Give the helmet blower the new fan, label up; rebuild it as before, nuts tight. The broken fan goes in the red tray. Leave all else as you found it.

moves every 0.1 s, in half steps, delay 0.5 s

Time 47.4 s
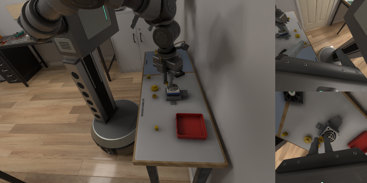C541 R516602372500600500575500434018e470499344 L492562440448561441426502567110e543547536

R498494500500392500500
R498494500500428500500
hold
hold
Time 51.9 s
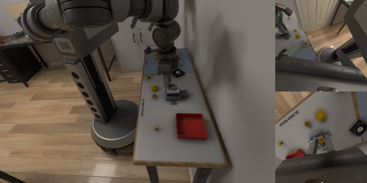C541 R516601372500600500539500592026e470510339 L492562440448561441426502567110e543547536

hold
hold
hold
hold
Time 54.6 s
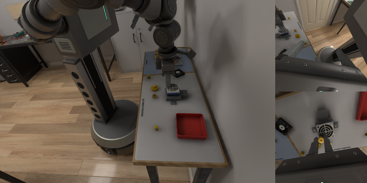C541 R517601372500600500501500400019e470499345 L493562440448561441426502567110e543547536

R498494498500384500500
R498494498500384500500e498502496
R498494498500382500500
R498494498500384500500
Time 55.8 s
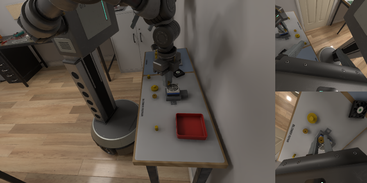C541 R516601372500600500574500567019e470497346 L492562440448561441426502567110e543547536

hold
R498500500500508500500
R500502500500546500500
R500502500500590500500
R500500500500612500500
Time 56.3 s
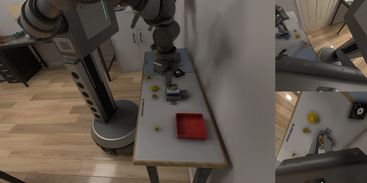C541 R516601372500600500573500568021e470497346 L492562440448561441426502567110e543547536

R500500500500618500500
R498500500500618502500
R500500500500616500500
R500500500500616500500
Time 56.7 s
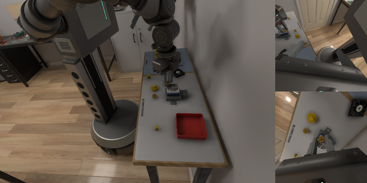C541 R516601372500600500581499558026e470497346 L492562440448561441426502567110e543547536

R500500500500616500500e500518492
R498502500500618500500
R500500500500616500500
R500500500500616500500
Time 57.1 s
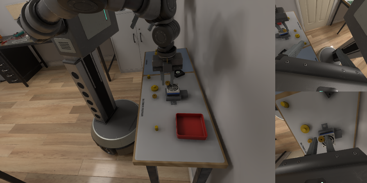C541 R516601371500600500598500480026e470502342 L492562440448561441426502567110e543547536

R500500500500616500500e500506498
R498500500500618500500e500498500
R498500500500618500500e500498500
R500500500500616500500e500498500
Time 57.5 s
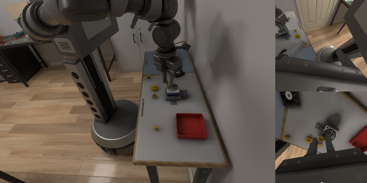C541 R516601372500600500551500414026e469507340 L492562440448561441426502567110e543547536

R500500500500618500500
R500500500500616500500e500500500
R500502500500618500500e500498502
R500500500500618500500e500496502
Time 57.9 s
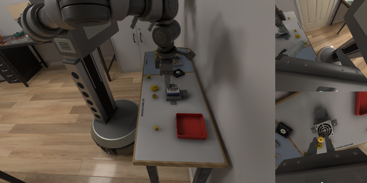C541 R516601372500600500470500405026e469509339 L492562440448561441426502567110e543547536

R500500500500618500500e500500500
R500498500500616500500
R498500500500616500500e500500500
R498500500502618500500e500494502
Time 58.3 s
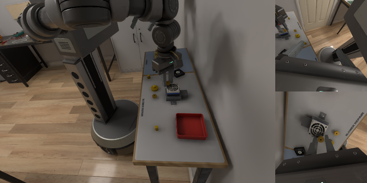C541 R516601371500600500409500458026e469510339 L492562440448561441426502567110e543547536

R500500500500616500500
R500500500500616500500e500500500
R500500500500616500500
R500498500500618500500e500510496
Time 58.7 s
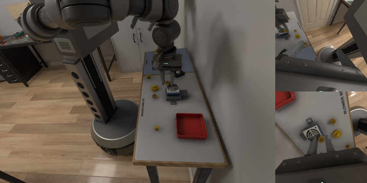C541 R516601371500600500408500539026e469510339 L492562440448561441426502567110e543547536

R498502500502610500500e500512496
R500500500500572500500
R500500500500528500500
hold
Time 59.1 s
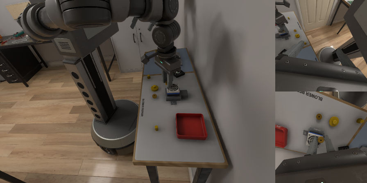C541 R516601372500600500467500594026e469510339 L492562440448561441426502567110e543547536

R500500500500500500474
hold
hold
hold
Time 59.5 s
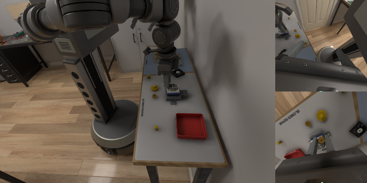C541 R516601371500600500537500593026e469511338 L492562440448561441426502567110e543547536

hold
hold
R500500500500452500500e498486502
R500498500500406500500
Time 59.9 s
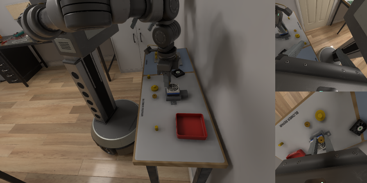C541 R516601372500600500539500592019e470512339 L492562440448561441426502567110e543547536

R500498500500386500500
R500498500500386500500e498474508
R500496500500384500500
R498496500500384500500
R498496500500382500500e501474512
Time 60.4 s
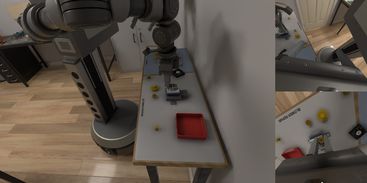C541 R516601372500600500518500598019e470511339 L492562440448561441426502567110e543547536

R498496500500384500500
R498494500500382500500
R498494500500382500500e501474516
R498494500500384500500e498486506
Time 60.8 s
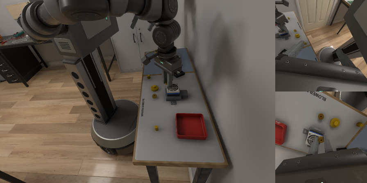C541 R516601371500600500440500580019e470506341 L492562440448561441426502567110e543547536

R498494500500382500500
R498494500500384500500e498500498
R498494500500384500500
R498494500500384500500e498498498
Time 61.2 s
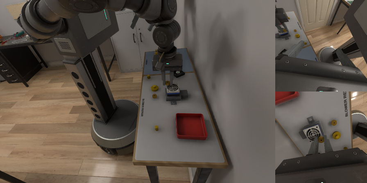C541 R516601371500600500400500509019e470501343 L492562440448561441426502567110e543547536

R498494500500384500500
R498494500500384500500e498500496
R498494500500382500500
R498494500500382500500e498502496
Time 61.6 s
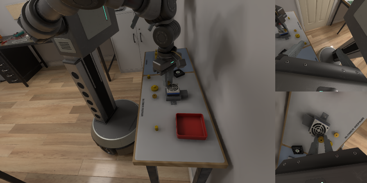C541 R516601371500600500427500432019e470500344 L492562440448561441426502567110e543547536

R496494500500382500500
R498494500500384500500e498496500
R498494500500384500500e498498498
R498494498500382500500
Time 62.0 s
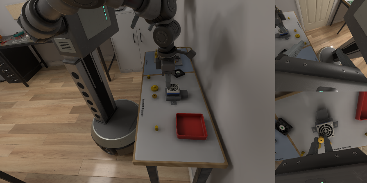C541 R516601372500600500501500400019e470499345 L492562440448561441426502567110e543547536

R498494498500384500500e498500496
R498494498500384500500
R498494498500382500500
R498494498500382500500
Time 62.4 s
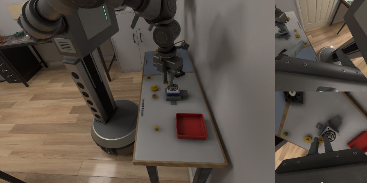C541 R516601372500600500575500434019e470499345 L492562440448561441426502567110e543547536

R498494498500392500500
R498494498500430500500
R498496498500472500500
hold
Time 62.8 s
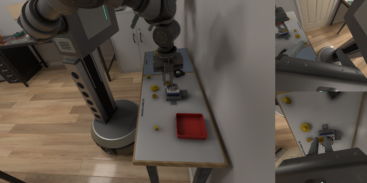C541 R516601372500600500599500512019e470499345 L492562440448561441426502567110e543547536

hold
R498496498500500500510
R498496498500500500507
hold
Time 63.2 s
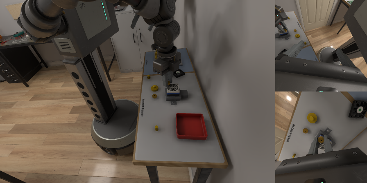C541 R516601372500600500574500567019e470496347 L492562440448561441426502567110e543547536

hold
R500498502500510500500
R500500502500548500500
R500500500500590500500
R500502498500612500500
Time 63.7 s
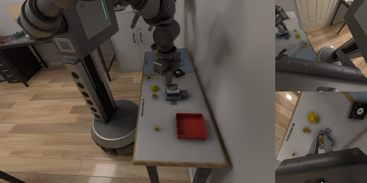C541 R516601372500600500573500568019e470495347 L492562440448561441426502567110e543547536

R500502500500616500500
R500500500500618500500e499520488
R498500500500616500500
R500500500500618500500
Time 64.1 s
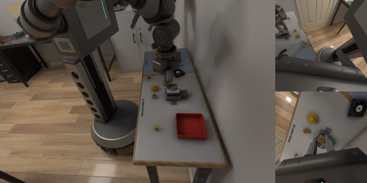C541 R516600372500600500581500558026e470496347 L492562440448561441426502567110e543547536

R500500500500616500500
R500500500500618500500
R500500500500618500500e500518492
R500500500500616500500
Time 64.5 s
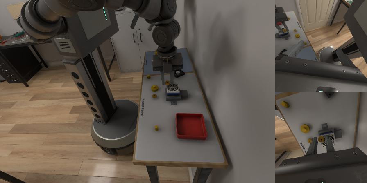C541 R516601371500600500598500481026e470501343 L492562440448561441426502567110e543547536

R500500502500618500500
R498500500500618500500e502516496
R500500498500616500500e500500500
R500500500500616500500
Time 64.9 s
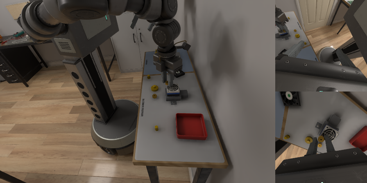C541 R516601371500600500551500414026e469506340 L492562440448561441426502567110e543547536

R500500502500618500500e502496504
R498500500500616500500
R498500500500616500500e500496502
R498502500500616500500e500498502
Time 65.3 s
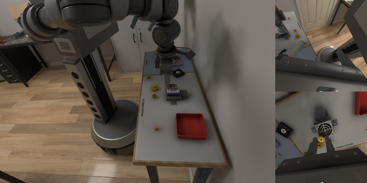C541 R516601371500600500470500405026e469509339 L492562440448561441426502567110e543547536

R500500500500618500500
R500500500500618500500e500500500
R500500500502618500500e500498500
R500498500500616500500e500494502
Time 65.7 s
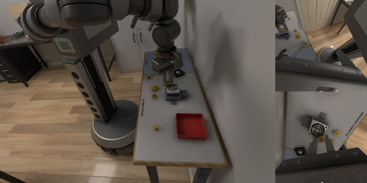C541 R516601372500600500409500458026e469509339 L492562440448561441426502567110e543547536

R500500500500616500500e500500500
R500500500500616500500
R500500500500618500500e500500500
R500502500502618500500e500498500
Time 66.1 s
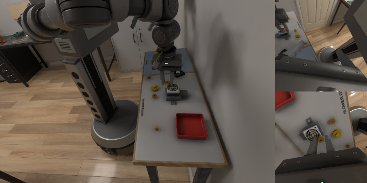C541 R516601371500600500408500539026e469510339 L492562440448561441426502567110e543547536

R500500500500610500500
R498500500500572500500
R498500500500528500500
hold
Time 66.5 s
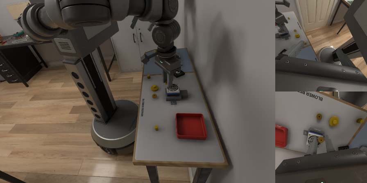C541 R516601372500600500467500594026e469510339 L492562441448561441426502567110e543547536

R500500500500500500474
hold
hold
hold
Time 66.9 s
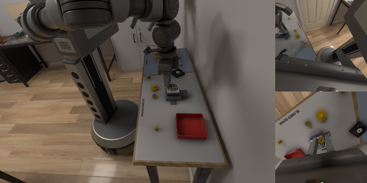C541 R516601372500600500537500593026e469511339 L492562440448561441426502567110e543547536

hold
hold
R500498500500452500500
R500498500500406500500e500480508
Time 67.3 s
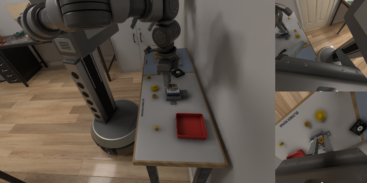C541 R516601372500600500540500592019e469511339 L492562441448561441426502567110e543547536

R500498500500386500500
R500496500500384500500
R500496500500384500500e500476510
R500496500500384500500
R500496500500384500500e501470514
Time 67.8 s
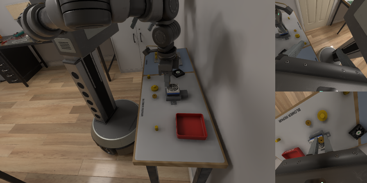C541 R516601372500600500519500598019e469511339 L492562440448561441426502567110e543547536

R500494500500384500500
R498494502500384500500
R498494502500380500500
R498494502500382500500
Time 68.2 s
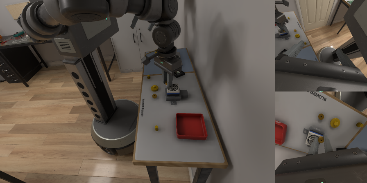C541 R516601371500600500440500580019e469506340 L492562440448561441426502567110e543547535

R498494502500382500500e498488506
R498494502500384500500e498500498
R498494502500384500500
R498494502500382500500e498494500
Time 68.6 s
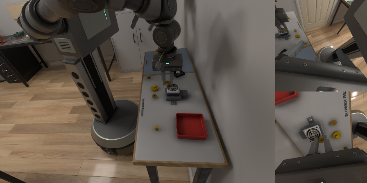C541 R516601371500600500400500510019e470501343 L492562440448561441426502567110e543547536

R496494500500384500500e498498498
R496494500500384500500e498502496
R496494500500382500500
R496494500500382500500e498498498
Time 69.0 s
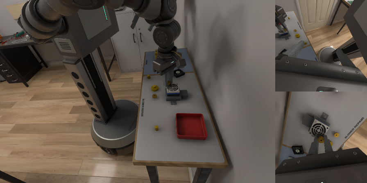C541 R516601371500600500427500432019e470500344 L493562440448561441426502567110e543547536

R496494500500384500500e498500496
R496494500500384500500
R496494498500384500500e498498498
R496494498500382500500
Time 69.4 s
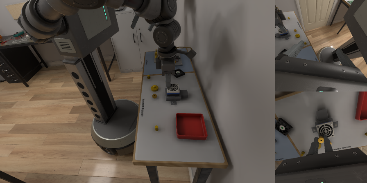C541 R517601372500600500501500400019e470499344 L493562440448561441426502567110e543547536

R498494498500382500500e498502496
R498494498500384500500
R498494498500382500500
R498494498500384500500
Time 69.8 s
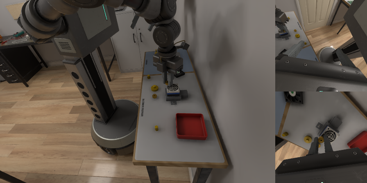C541 R516601372500600500575500434019e470499345 L492562440448561441426502567110e543547536

R498494498500390500500
R498494498500430500500
R500494498500472500500
hold
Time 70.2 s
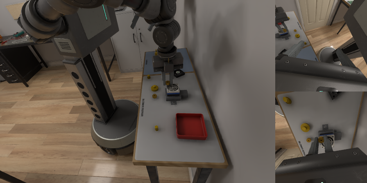C541 R516601372500600500599500511019e470499345 L492562440448561441426502567110e543547536

hold
R500494498500502498510
R500494498500502498507
hold
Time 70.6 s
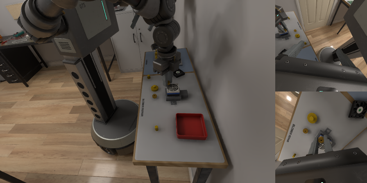C541 R516601372500600500574500567019e470495347 L492562440448561441426502567110e543547536

hold
R498502500500508500500
R500502500500542500500
R500500500500580502500
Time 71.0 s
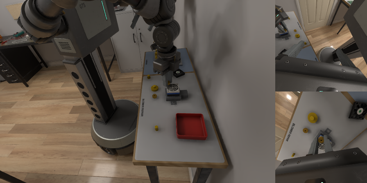C541 R516601372500600500573500568023e470495347 L492562440448561441426502567110e543547536

R500500500500600502500
R498500500500602500500
R498502500500604500500
R500500500500604500500
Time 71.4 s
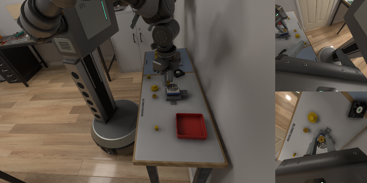C541 R516600371500600500577500564027e470495347 L492562440448561441426502567110e543547535

R500500500500604500500e500514492
R500500500500602500500
R500502502500604500500
R500502502500604500500
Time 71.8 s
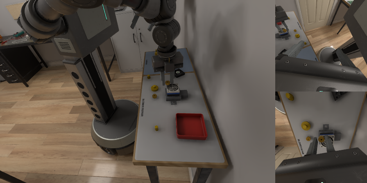C541 R516600371500600500600500500026e470499344 L492562440448561441426502567110e543547536

R500500500500604500500
R500500498500604500500
R500500500500604500500
R498500500500604500500
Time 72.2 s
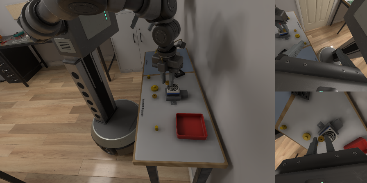C541 R516601371500600500574500432026e469503342 L492562441448561441426502567110e543547536

R500500500498604500500e502496504
R500502500500596500500
R500500502500562500500
R498500500
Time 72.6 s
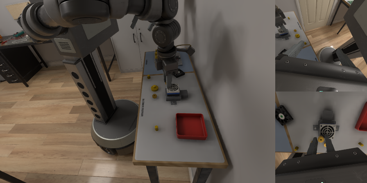C541 R516601371500600500508500400026e469508340 L492562440448561441426502567110e543547536

hold
R500500500500500500474
R500500500
hold
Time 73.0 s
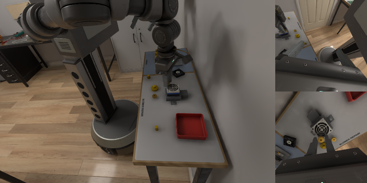C541 R516601372500600500442500418026e469509339 L492562441448561441426502567110e543547536

hold
hold
hold
R498498500500452500500e500484506
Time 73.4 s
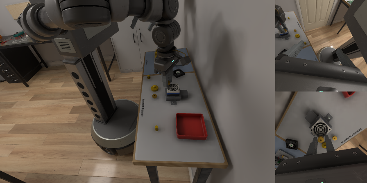C541 R516601372500600500438500421023e469510339 L492562440448561441426502567110e543547536

R498498500500406500500
R500498500500384500500
R500498500500384500500
R500496500500384500500
R500496500500382500500e501470516
R500496500500382500500
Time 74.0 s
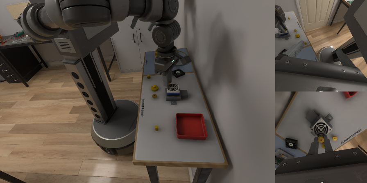C541 R516601372500600500447500415019e469509339 L492562440448561441426502567110e543547536

R498496500498382500500
R498494500500384500500
R498494500500382500500e498488504
R498496500500384500500
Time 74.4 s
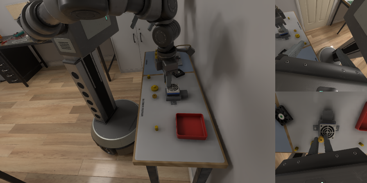C541 R516601372500600500527500404019e470505341 L492562440448561441426502567110e543547536

R500500500500384500500e500500500
R502500500500384500500
R502500500500392500500
R500498500500428500500
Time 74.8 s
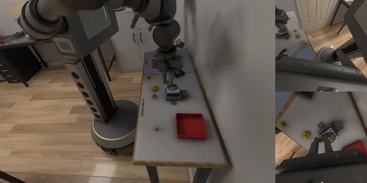C541 R516601371500600500590500456019e470499344 L492562440448561441426502567110e543547536

hold
R498500500500496500500
hold
R500498498
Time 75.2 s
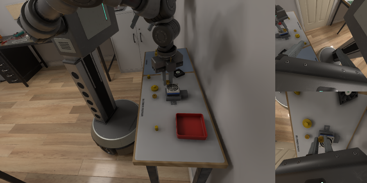C541 R516600371500600500593500536019e470498345 L492562440448561441426502567110e543547536

R498484496500506500500
R496472490500518500500
R489474472500550500500
R480486455500582500500
